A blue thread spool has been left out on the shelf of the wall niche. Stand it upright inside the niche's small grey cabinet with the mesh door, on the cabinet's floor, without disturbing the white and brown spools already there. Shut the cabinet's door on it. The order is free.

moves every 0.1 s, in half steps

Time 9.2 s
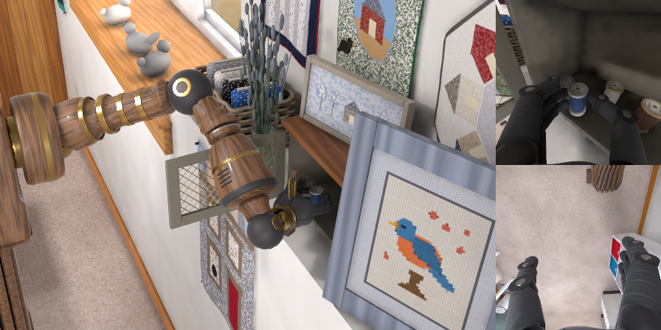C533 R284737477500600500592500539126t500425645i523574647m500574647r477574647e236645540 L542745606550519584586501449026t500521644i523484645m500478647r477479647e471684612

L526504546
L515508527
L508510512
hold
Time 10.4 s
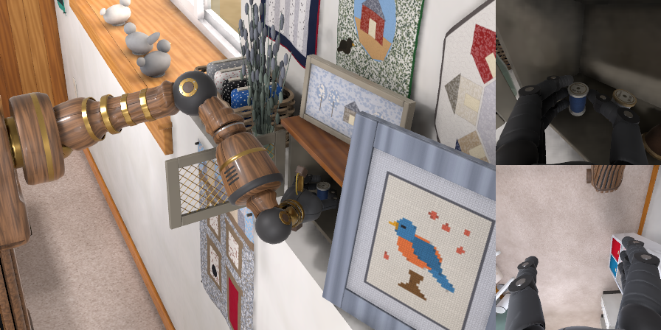C533 R283737477500600500592500539126t500425645i523574647m500574647r477574647e236645540 L545747611551519584586500448029t500524644i523483645m500476647r477477647e473689620

Lt500502500i500497500
Lm500499500
Lt500501500i500496501r500499500
L497498499i500496501
L493498492t500501500i500496501
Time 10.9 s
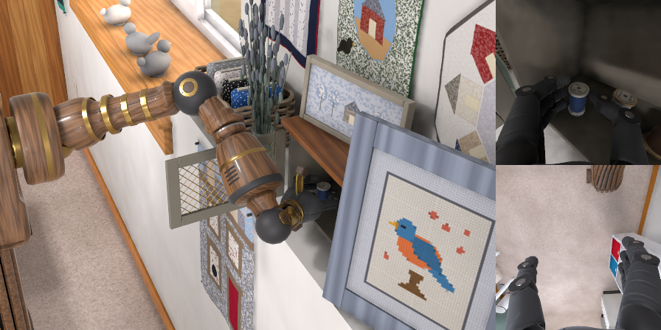C533 R284737477500600500592500539126t500425645i523574647m500574647r477574647e236645540 L545747611551519584586500448033t500525644i523478645m500475646r477475647e473689620

L487498481i500497501
L480496467
L474494454t500505501i500494501m500496500r500496500
L466492444t500506500i500494500m500495500r500495500
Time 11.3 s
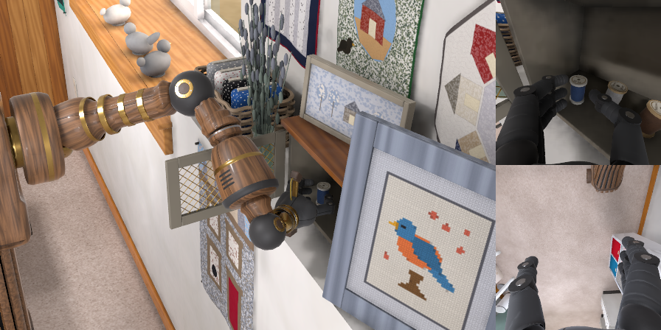C533 R284737477500600500592500539126t500425645i523574647m500574647r477574647e236645540 L541747604551519584586500448034t500526645i523475646m500474647r477474647e472685612

L463492439i500495500
L468492449t500503500
L478494465498500501500
L489498485
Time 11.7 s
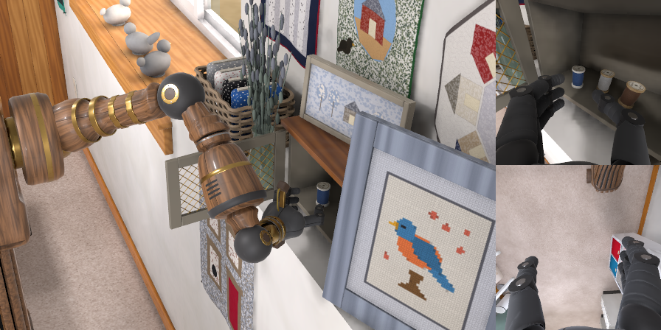C533 R283738477500600500592500539126t500425645i523574647m500574647r477574647e236645540 L534745593551519584586500448043t500531645i523470646m500470647r477470647e468680600

hold
L501500502
hold
L497496499
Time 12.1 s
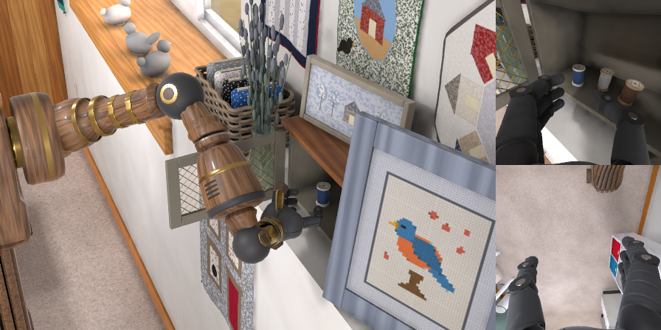C533 R284737477500600500592500539126t500425645i523574647m500574647r477574647e236645540 L534745592551519584586500448044t500531645i523470646m500470647r477470647e467680599

L482478497495500504500
L463456496490500508500
L445438493489502510500
L435426488485506511500
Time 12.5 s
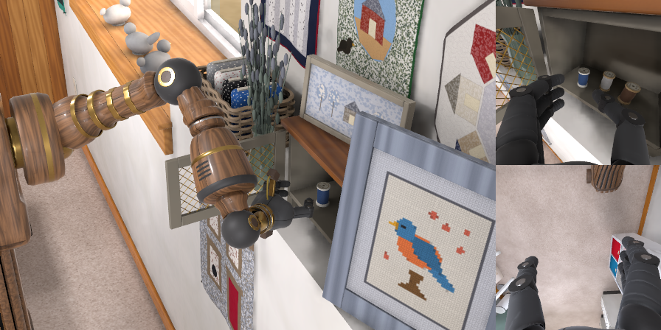C533 R284738477500600500592500539126t500425645i523574647m500574647r477574647e236645540 L527737591551527582585501447044t500531645i523470646m500470647r477470647e465673607

L430420487485506511500
L429420490485506511500
L428424492485508511500
L425428498487510511500
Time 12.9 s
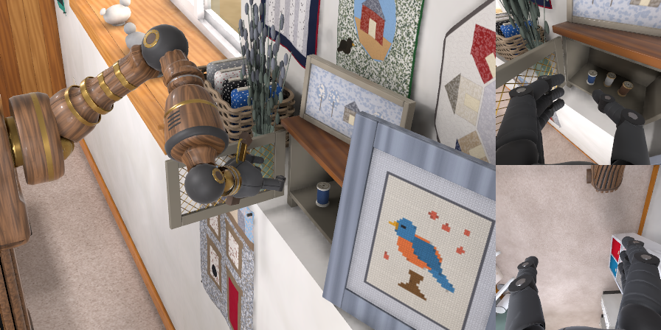C533 R283737477500600500592500539126t500425645i523574647m500574647r477574647e236645540 L511720588553541574581502441044t500531645i523470646m500470647r477470647e458660620

L422430507487510511500
L417434515487512511500
L413442525486512509500
L409452530484512508500
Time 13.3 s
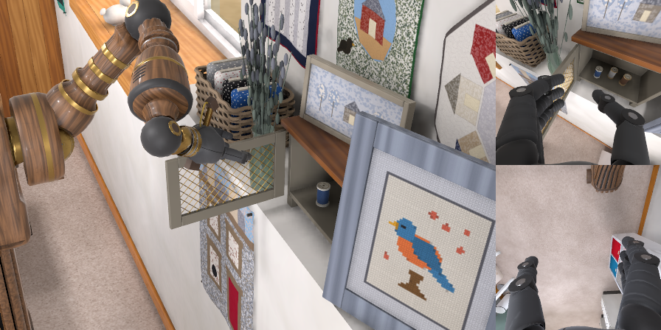C533 R284737477500600500592500539126t500425645i523574647m500574647r477574647e236645540 L493706591557553564575501433044t500531645i523470646m500470647r477470647e448651635

L406470534482514508500
L408486535480516509500
L421508529477516508500
L436528517477514506500
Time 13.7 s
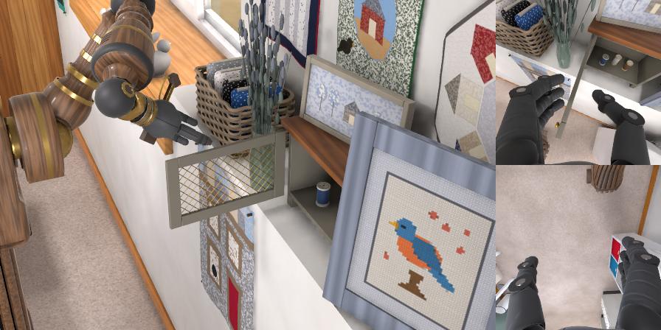C533 R283737477500600500592500539126t500425645i523574647m500574647r477574647e236645540 L475702597560563549567494426044t500531645i523470646m500470647r477470647e438650655

L458536506479510505500
L473536494482508504500
L484530489486504503500
L488520489490502501500
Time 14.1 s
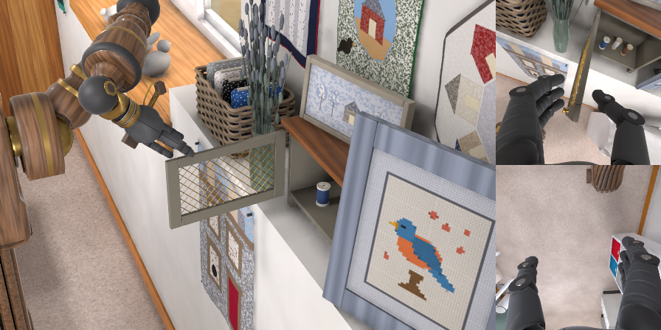C533 R284737477500600500592500539126t500425645i523574647m500574647r477574647e236645540 L466711597562571533560483422044t500531645i523470646m500470647r477470647e440656662

L492510494494502502500
hold
hold
hold
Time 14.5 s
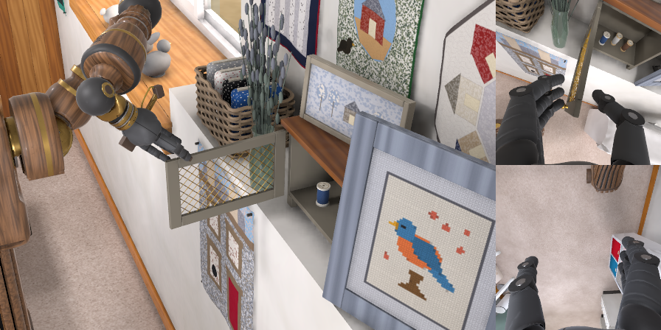C533 R283737477500600500592500539126t500425645i523574647m500574647r477574647e236645540 L464712596562572530560481422044t500531645i523470646m500470647r477470647e441657662

hold
hold
L513502481497502499500
L525506460496504499500
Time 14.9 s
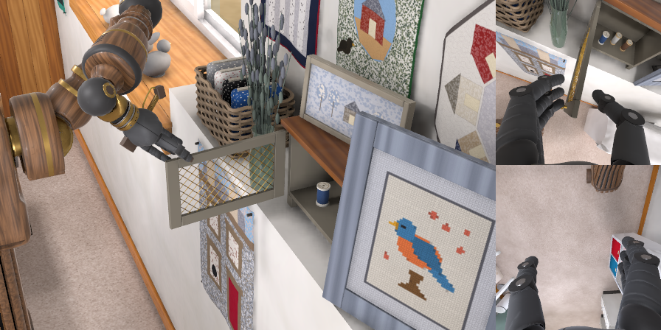C533 R284737477500600500592500539126t500425645i523574647m500574647r477574647e236645540 L466712594562573529559481422044t500531645i523470646m500470647r477470647e441656661

L534508444492504501500
L543510433489506499500
L550514428489510499500
L554514429487512500500
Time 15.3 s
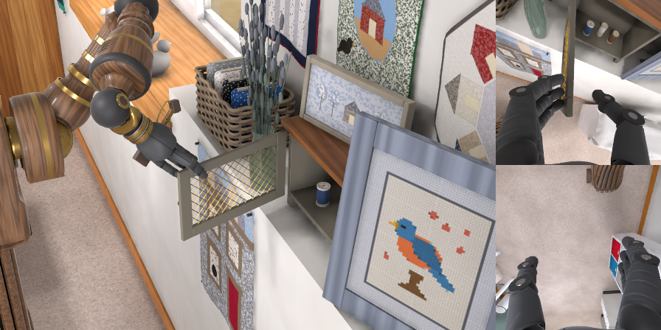C533 R283737477500600500592500539126t500425645i523574647m500574647r477574647e236645540 L475715580563574522556476421044t500531645i523470646m500470647r477470647e441650650

L556514435487514500500
L557516439492516501500
L563514443499518498500
L569508447507522496500
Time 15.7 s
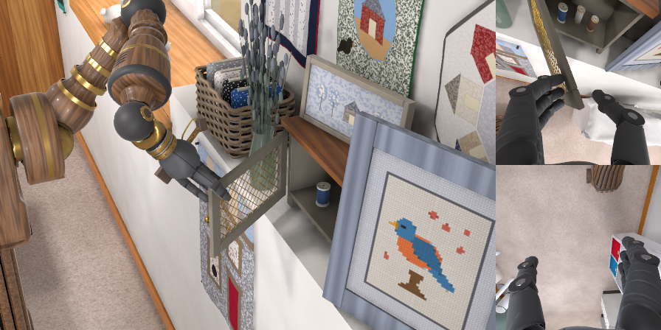C533 R284737477500600500592500539126t500425645i523574647m500574647r477574647e236645540 L488719566565575512547473416044t500531645i523470646m500470647r477470647e446651641

L575506452513522494500
L578506461515522493500
L582506475516522492500
L585504489516518492500
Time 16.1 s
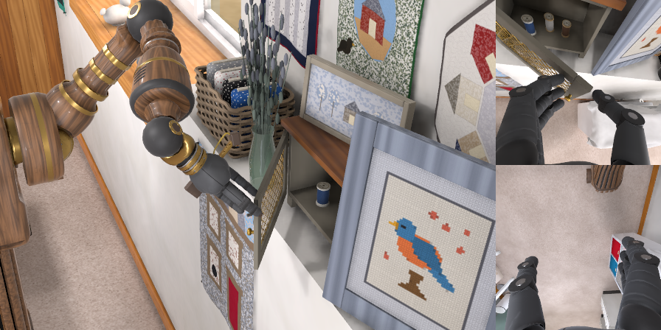C533 R283738477500600500592500539126t500425645i523574647m500574647r477574647e236645540 L506720557570571509531481407044t500531645i523470646m500470647r477470647e451654633

L585504501515514493500
L579502509515510493500
L573502516513504494500
L566502520509500495500
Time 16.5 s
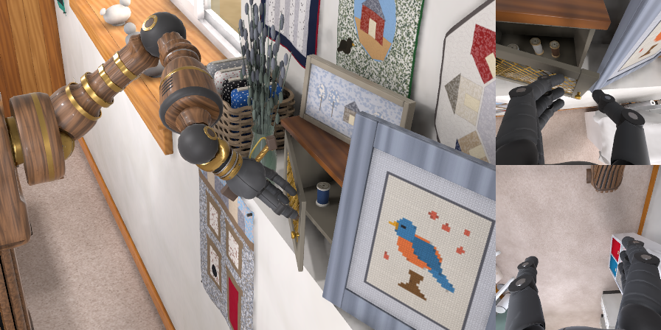C533 R284737477500600500592500539126t500425645i523574647m500574647r477574647e236645540 L524721558573567512524491403044t500531645i523470646m500470647r477470647e457660631

L558502523509500495500
L553502525509500495500
L544502525508498497500
L535502522506498498500
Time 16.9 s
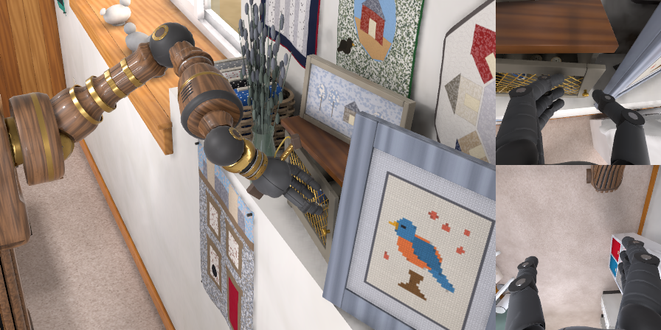C533 R283737477500600500592500539126t500425645i523574647m500574647r477574647e236645540 L535722563575565516524496403044t500531645i523470646m500470647r477470647e461666632

L522500514
L511498507501500497500
L508498504
L505498503
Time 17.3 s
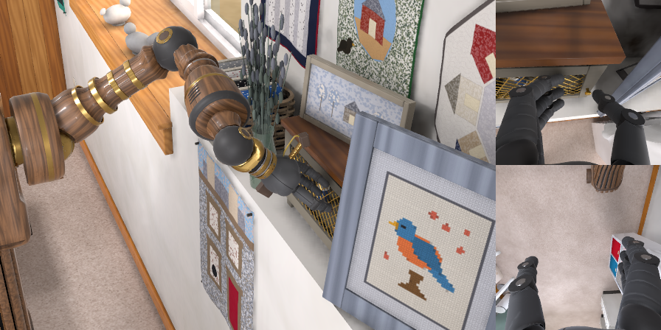C533 R284737477500600500592500539126t500425645i523574647m500574647r477574647e236645540 L540722566575563517524498403044t500531645i523470646m500470647r477470647e463668633

hold
hold
L485496494
L464490487t500505500i500496500m500496500r500496500
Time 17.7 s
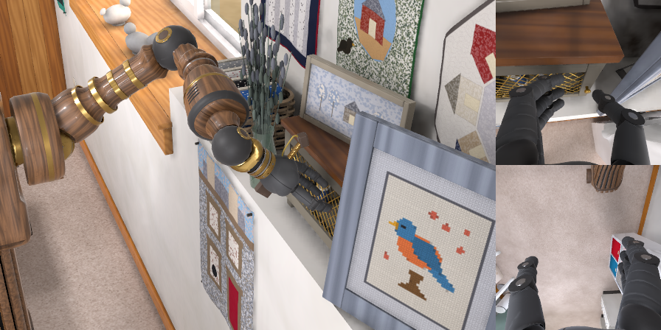C533 R284737477500600500592500539126t500425645i523574647m500574647r477574647e236645540 L538721565575563517524497403044t500531645i523470646m500470647r477470647e462668633

L444484477t500513500i500487500m500488500r500487500
L429480471t500513500m500488500
L424480468
L429480471
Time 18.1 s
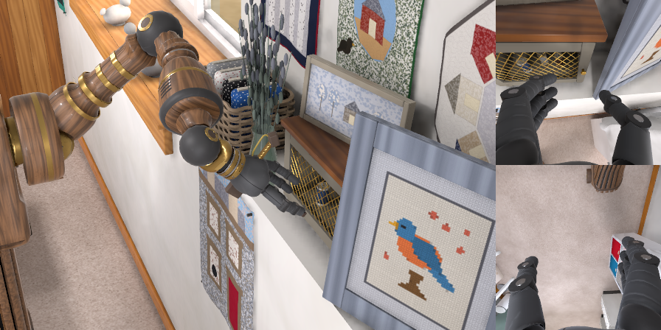C533 R283737477500600500592500539126t500425645i523574647m500574647r477574647e236645540 L522717559576563518524497403067t500543645i523458646m500458647r477458647e455658628

L446486478
L466492486
L485496494
hold
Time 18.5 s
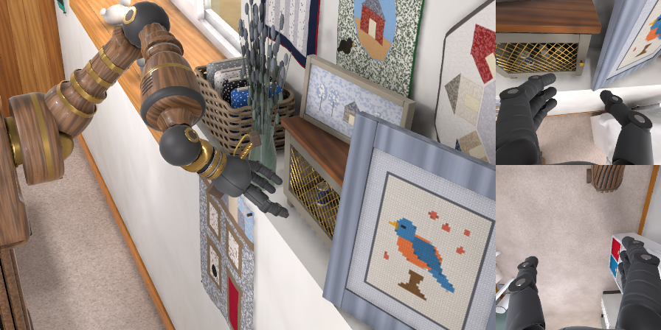C533 R283738477500600500592500539126t500425645i523574647m500574647r477574647e236645540 L516715556576563518525498403069t500544645i523457646m500458647r477457647e449651624

hold
hold
hold
hold
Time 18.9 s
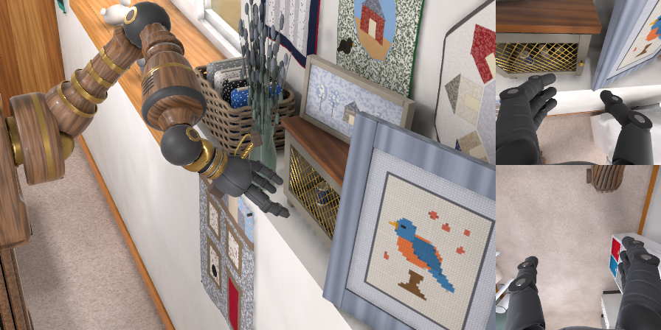C533 R284737477500600500592500539126t500425645i523574647m500574647r477574647e236645540 L516715556575563517525497403069t500544645i523457646m500458647r477457647e449651624

L498498501
L498498501
hold
hold
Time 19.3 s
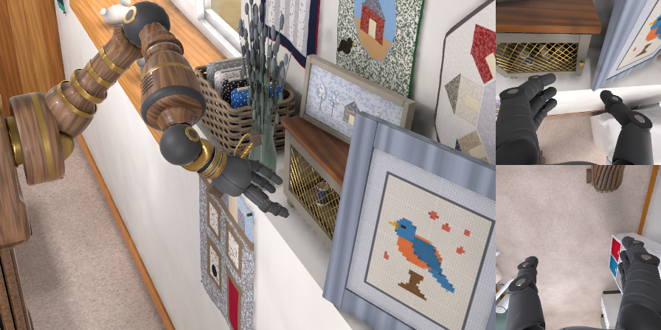C533 R284737477500600500592500539126t500425645i523574647m500574647r477574647e236645540 L516715556575563517525497403069t500544645i523457646m500458647r477457647e449651624

hold
hold
hold
hold
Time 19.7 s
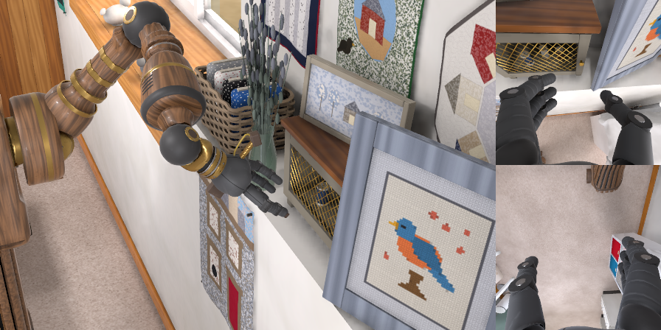C533 R283737477500600500592500539126t500425645i523574647m500574647r477574647e236645540 L516715556575563517525497403069t500544645i523457646m500458647r477457647e449651624

done
